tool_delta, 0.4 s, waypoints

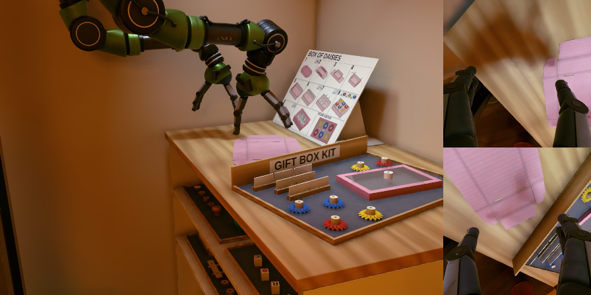R 99 301 1230, 20 98 -7, 91 -21 -35, 126, tips 0 -75 146, 12 74 147, -12 74 147. L -27 311 1520, -8 100 3, 93 9 -35, 126, tips 0 75 145, 12 -74 147, -12 -74 147. Base. Camera 413, -1 28 96, 100 3 0

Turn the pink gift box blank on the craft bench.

R500491543 L500504543500500500500 B500500500
